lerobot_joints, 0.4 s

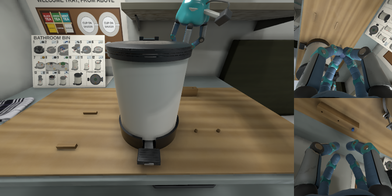R joints 86 41 -69 91 73 -86 -5, 556 -124 231, 37 -2 -93, 28 96 10, 21, tips 0 -18 123, 17 0 123, 0 17 123, -17 0 123. L joints 115 78 -85 111 -69 89 127, 423 271 387, 22 0 -98, 33 94 7, 5, tips 0 9 122, 10 0 122, 0 -10 122, -9 0 122. Torso joints 516. Base. Head 0 32. Camera 166 0 273, 85 0 -52, 0 -100 0
{"right_j1.pos": 86.4, "right_j2.pos": 40.8, "right_j3.pos": -69.3, "right_j4.pos": 90.9, "right_j5.pos": 72.8, "right_j6.pos": -85.7, "right_j7.pos": -5.1, "right_grip.pos": 17, "right_thumb_x.pos": 0.0, "right_thumb_y.pos": -17.5, "right_thumb_z.pos": 123.3, "right_index_x.pos": 17.1, "right_index_y.pos": 0.0, "right_index_z.pos": 123.3, "right_middle_x.pos": 0.0, "right_middle_y.pos": 17.2, "right_middle_z.pos": 123.2, "right_ring_x.pos": -16.9, "right_ring_y.pos": 0.0, "right_ring_z.pos": 123.3, "left_j1.pos": 115.2, "left_j2.pos": 77.9, "left_j3.pos": -84.6, "left_j4.pos": 111.3, "left_j5.pos": -68.7, "left_j6.pos": 89.2, "left_j7.pos": 127.2, "left_grip.pos": 4, "left_thumb_x.pos": 0.0, "left_thumb_y.pos": 9.0, "left_thumb_z.pos": 122.0, "left_index_x.pos": 9.7, "left_index_y.pos": 0.0, "left_index_z.pos": 121.8, "left_middle_x.pos": 0.0, "left_middle_y.pos": -9.7, "left_middle_z.pos": 121.8, "left_ring_x.pos": -8.9, "left_ring_y.pos": 0.0, "left_ring_z.pos": 122.5, "t1.pos": 516.2, "forward.pos": 0.0, "left.pos": 0.0, "turn_left.pos": 0.0, "pan.pos": 0.0, "tilt.pos": 31.5}

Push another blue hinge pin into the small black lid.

{"right_j1.pos": 79.3, "right_j2.pos": 41.2, "right_j3.pos": -69.1, "right_j4.pos": 85.9, "right_j5.pos": 68.9, "right_j6.pos": -80.9, "right_j7.pos": 6.1, "right_grip.pos": 17, "right_thumb_x.pos": 0.0, "right_thumb_y.pos": -17.7, "right_thumb_z.pos": 123.3, "right_index_x.pos": 16.7, "right_index_y.pos": 0.0, "right_index_z.pos": 123.5, "right_middle_x.pos": 0.0, "right_middle_y.pos": 17.6, "right_middle_z.pos": 123.4, "right_ring_x.pos": -17.2, "right_ring_y.pos": 0.0, "right_ring_z.pos": 123.4, "left_j1.pos": 115.2, "left_j2.pos": 77.9, "left_j3.pos": -84.6, "left_j4.pos": 111.3, "left_j5.pos": -68.7, "left_j6.pos": 89.2, "left_j7.pos": 127.2, "left_grip.pos": 0, "left_thumb_x.pos": -0.5, "left_thumb_y.pos": -9.1, "left_thumb_z.pos": 109.9, "left_index_x.pos": -18.3, "left_index_y.pos": 3.0, "left_index_z.pos": 99.8, "left_middle_x.pos": -2.0, "left_middle_y.pos": 18.3, "left_middle_z.pos": 99.8, "left_ring_x.pos": 19.1, "left_ring_y.pos": 3.0, "left_ring_z.pos": 100.5, "t1.pos": 516.3, "forward.pos": 0.0, "left.pos": 0.0, "turn_left.pos": 0.0, "pan.pos": 0.0, "tilt.pos": 31.5}
